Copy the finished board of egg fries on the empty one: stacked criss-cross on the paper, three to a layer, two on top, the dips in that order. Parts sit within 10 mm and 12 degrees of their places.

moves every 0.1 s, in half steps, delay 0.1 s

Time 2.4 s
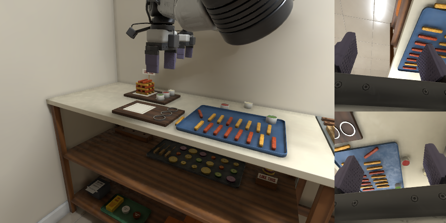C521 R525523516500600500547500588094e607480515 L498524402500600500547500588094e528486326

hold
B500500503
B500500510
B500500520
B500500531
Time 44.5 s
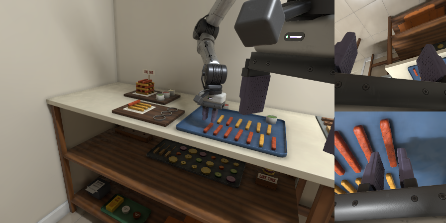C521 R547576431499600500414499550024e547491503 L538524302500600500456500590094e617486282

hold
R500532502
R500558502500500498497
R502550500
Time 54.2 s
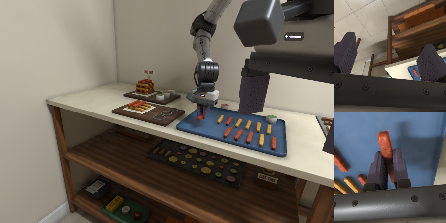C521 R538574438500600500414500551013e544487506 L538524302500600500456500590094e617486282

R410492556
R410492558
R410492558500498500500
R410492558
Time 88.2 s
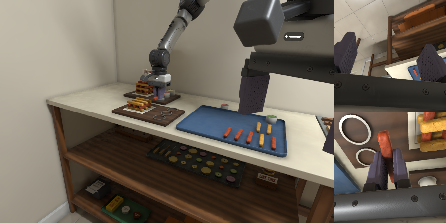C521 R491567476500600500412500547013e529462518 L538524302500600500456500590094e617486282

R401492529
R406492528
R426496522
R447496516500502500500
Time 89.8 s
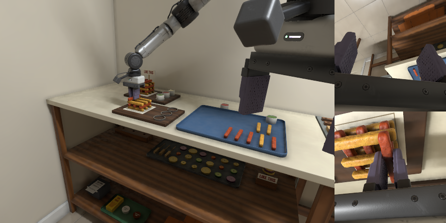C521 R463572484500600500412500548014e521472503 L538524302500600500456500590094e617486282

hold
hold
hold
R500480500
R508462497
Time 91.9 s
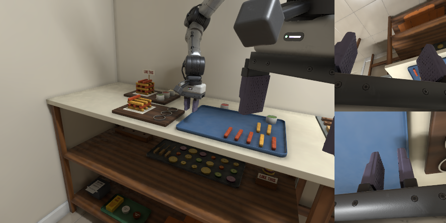C521 R531571442500600500413499548024e537478511 L538524302500600500456500590094e617486282

R592514444500502498500
R592514444
R590514444
R585514447
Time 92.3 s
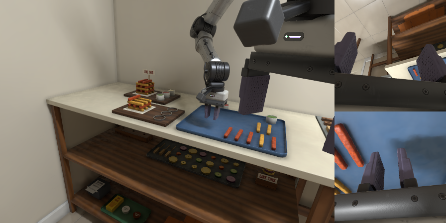C521 R551574430500600500413500549024e544489504 L538524302500600500456500590094e617486282

R568510458
R547508473
R523504487
hold
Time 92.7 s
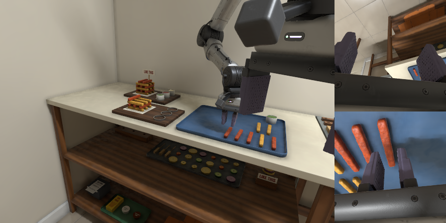C521 R564576422500600500413500549024e552497497 L538524302500600500456500590094e617486282

hold
hold
R498532498
R498558498500500500497
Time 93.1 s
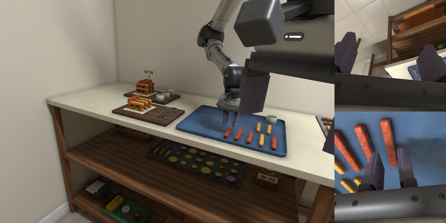C521 R565576422500600500413500549024e552498496 L538524302500600500456500590094e617486282

R502550500
R500524502
R500508500
R500502498
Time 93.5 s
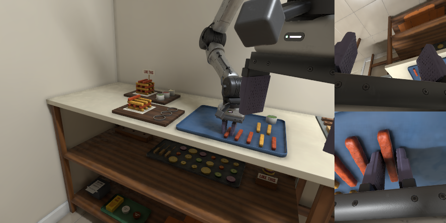C521 R564585422500600500413500549021e554500493 L538524302500600500456500590094e617486282

hold
R500500502500500500497
hold
R500500500500500500497
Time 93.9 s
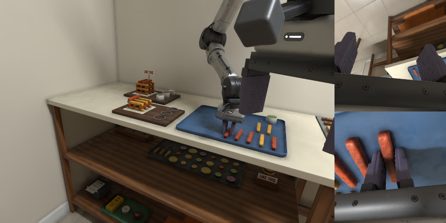C521 R564585422500600500413500549018e554500493 L538524302500600500456500590094e617486282

hold
R500500500500500500497
hold
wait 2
R498478500500500500497e488492505
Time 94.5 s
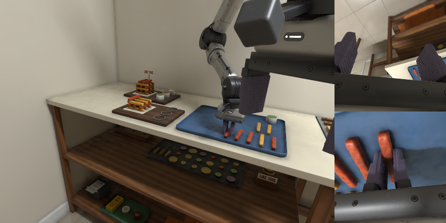C521 R565585422500600500413500549013e554500493 L538524302500600500456500590094e617486282

R492458503
R466448520
R438452541
R415464553
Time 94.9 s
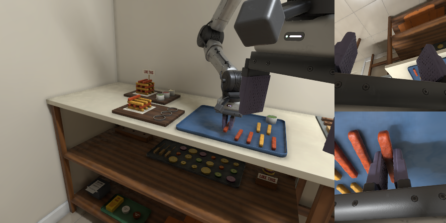C521 R562578423500600500413500549013e551497496 L538524302500600500456500590094e617486282

R408476556
R406484558500498500500
R404484561
R404484561
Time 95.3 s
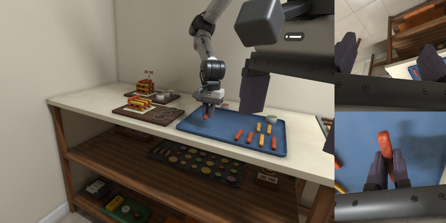C521 R543572435500600500413500549013e542486506 L538524302500600500456500590094e617486282

R404484559
R406484558e464446524
R404484559
R404482561
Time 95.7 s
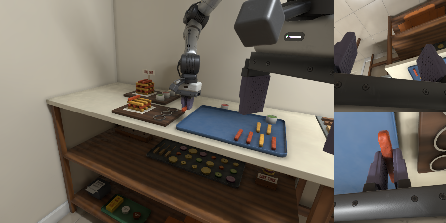C521 R522569448500600500412500548013e534474513 L538524302500600500456500590094e617486282

R406484560
R404484559
R404488557
R404492561
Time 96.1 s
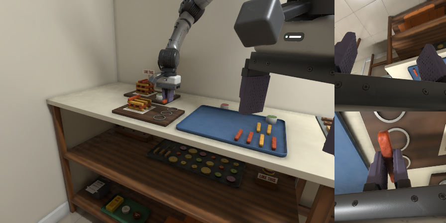C521 R502565460500600500412500548013e529465516 L538524302500600500456500590094e617485282

R406496560500498500500
R406500558
R411502554
R428502544
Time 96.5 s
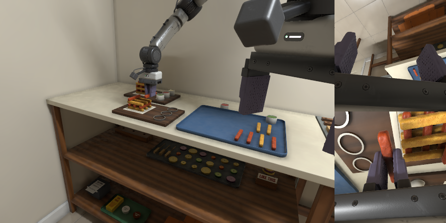C521 R481564473501600500412501548013e526463514 L538524302500600500456500590094e617485282

R451502531
R475502515
hold
R500500500
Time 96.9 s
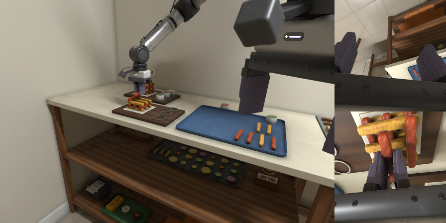C521 R470564480501600500412501548013e523465511 L538524302500600500456500590094e617485282

hold
hold
hold
R498522498
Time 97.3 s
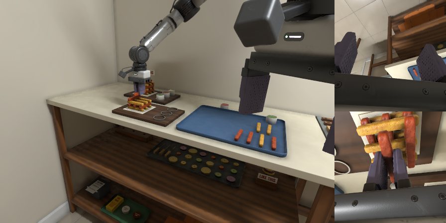C521 R470564480500600500412500548013e523465511 L538524302500600500456500590094e617485282

R498540498
R500538496
R500522500500500500511
hold
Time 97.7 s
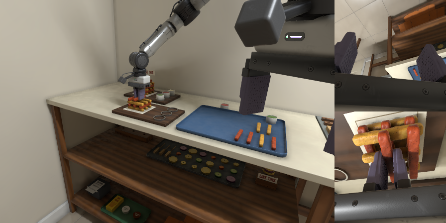C521 R470571480500600500412500548013e523469507 L538524302500600500456500590094e617485282

hold
hold
hold
hold
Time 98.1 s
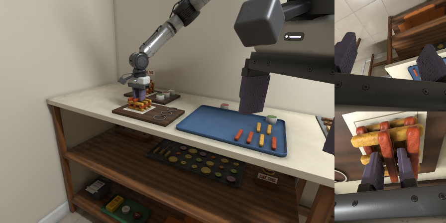C521 R470571480500600500412500548024e523470507 L538524302500600500456500590094e617485282

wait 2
R502480500
R508462495
R534460480
R566474461
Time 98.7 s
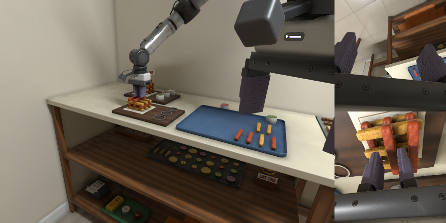C521 R471566479500600500412500548024e523467509 L538524302500600500456500590094e617485282

R589492446
R592506444500502500500e514496515
R594512442
R594512442
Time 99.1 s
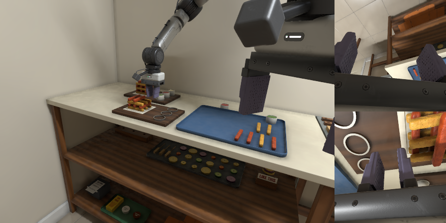C521 R489565468500600500412500548024e527463515 L538524302500600500456500590094e617485282

R596514441
R594514442500502500500
R592512444
R594512444
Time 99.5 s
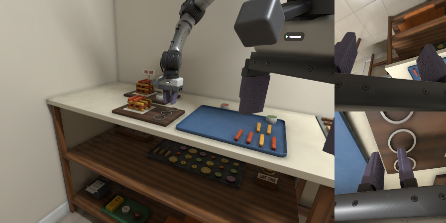C521 R509568456500600500413500549024e530468515 L538524302500600500456500590094e617485282

R594512444
R594512442498502500500
R594512442
R594512442500502498500
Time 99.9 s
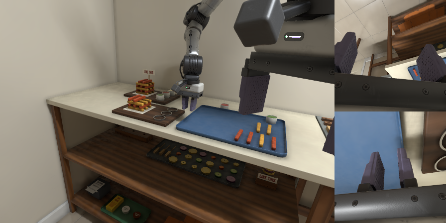C521 R530570444499600500413500550024e536477512 L538524302500600500456500590094e617485282

R592512442e528550465
R594512442e532552462
R594512444500502500500e540552459
R594512444e546552459
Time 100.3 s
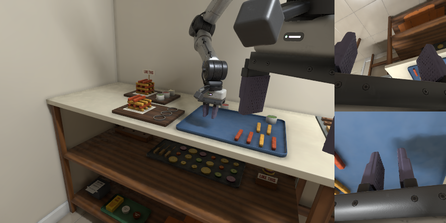C521 R550573431500600500414500551024e543488505 L538524302500600500456500590094e617486282

R590512444e547550455
R587512446e547546455
R570508458500502500500e538534464
R549506473
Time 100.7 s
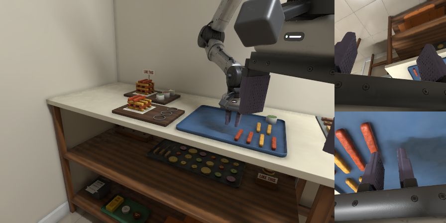C521 R569575420500600500414500551024e553498495 L538524302500600500456500590094e617486282

R523504485
hold
hold
hold
R500530500
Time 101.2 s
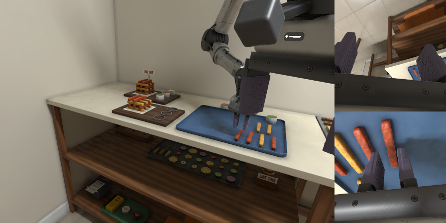C521 R573576417500600500415500552024e557501492 L538524302500600500456500590094e617486282

R500558500500498500497
R500550500
R500524502
R500508502
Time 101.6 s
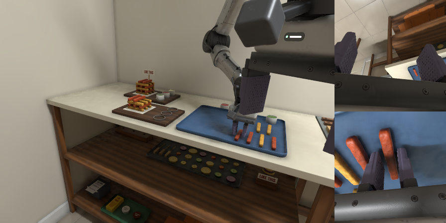C521 R573584417500600500414500551024e558503489 L538524302500600500456500590094e617486282

hold
hold
R498500500500500500497
hold
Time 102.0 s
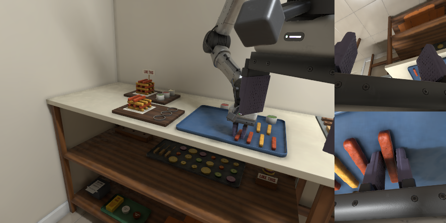C521 R573585417500600500414500551021e558503489 L538524302500600500456500590094e617486282

R500500500500500500497
hold
R500500500500500500497
hold
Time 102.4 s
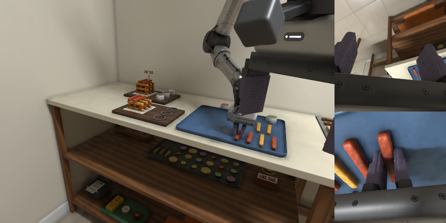C521 R573585417500600500414500551015e558503489 L538524302500600500456500590094e617486282

hold
hold
R500478500500500500497
R492458505
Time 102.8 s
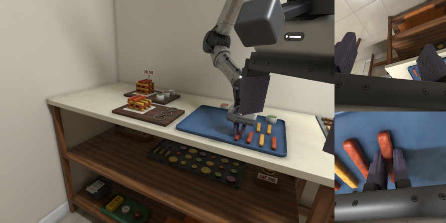C521 R573585417500600500414500551013e558503489 L538524302500600500456500590094e617486282

R466448522
R436452539
R413464554
R406478558500498500500e443446548
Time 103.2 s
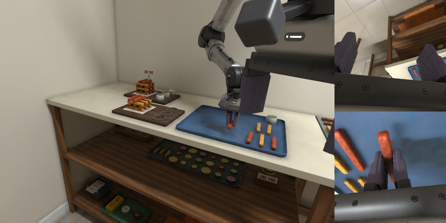C521 R564575423500600500414500551013e553498496 L538524302500600500456500590094e617486282

R402486559e444444544
R402486559e450444542
R404486561
R404486561500498500500
